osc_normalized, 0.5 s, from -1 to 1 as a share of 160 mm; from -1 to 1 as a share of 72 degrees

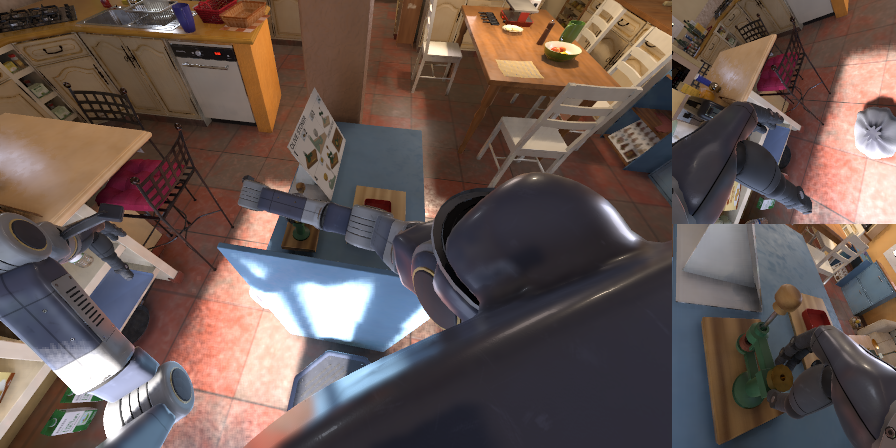R 565 -216 995, -1 0 -100, 11 -99 0, 31, tips 16 23 125, 24 69 126, 6 70 125, -10 40 66, -21 39 60. L 545 190 1209, 0 0 -100, -100 0 0, 96, tips 15 12 123, 21 -106 124, 4 -106 125, -13 -107 122, -28 -104 102. Base. Head -36 56. Camera 93 -42 1662, 46 -33 -83, -58 -81 0

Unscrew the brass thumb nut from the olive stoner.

[0.002, -0.006, 0.000, 0.005, -0.001, 0.517, 0.72, 0.003, 0.080, -0.027, -0.009, -0.053, -0.016, 0.001, -0.053, -0.016, 0.001, -0.001, -0.031, 0.004, 0.001, -0.024, -0.001, 0.003, 0.000, 0.000, 0.000, 0.000, -1.00, 0.000, 0.000, 0.000, 0.000, 0.000, 0.000, 0.000, 0.000, 0.000, 0.000, 0.000, 0.000, 0.000, 0.000, 0.000, 0.000, 0.000, 0.000, 0.000, 0.000]
